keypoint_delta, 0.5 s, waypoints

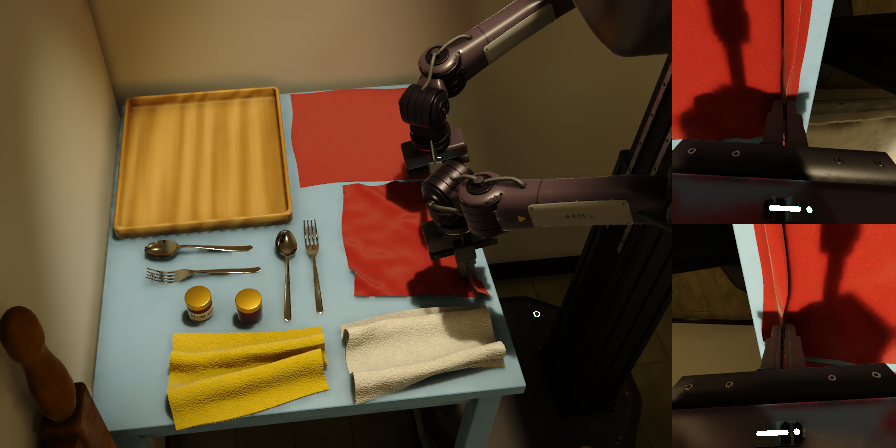R 201 1019 982, 26 97 3, -96 26 -11, 2. L 224 1018 793, 26 97 3, 96 -26 11, 2. Base. Camera 1039, 0 75 66, 100 0 0

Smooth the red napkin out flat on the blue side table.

R528503504451513495440503494 L527503503453514494442504493 B500500500
